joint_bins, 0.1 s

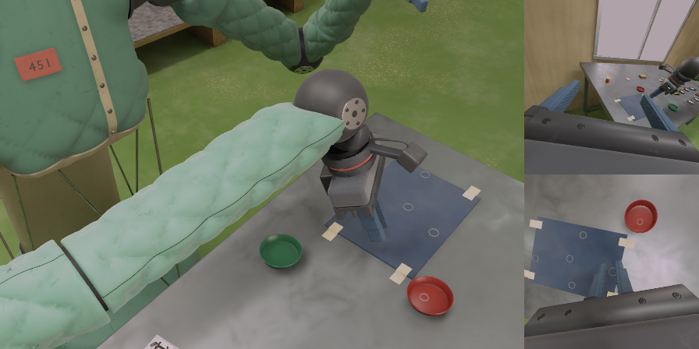R joints 88 17 -81 107 -109 86 56, 710 177 866, 32 21 -92, 55 -83 0, 16. L joints -6 45 49 138 -100 62 -3, 538 520 1023, 93 -35 -11, -36 -93 -2, 110. Torso joints 456. Camera 1034 -293 1501, -55 46 -70, 64 77 -1

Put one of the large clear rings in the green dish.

128 129 128 130 129 128 128 33 128 128 128 128 128 128 128 255 128
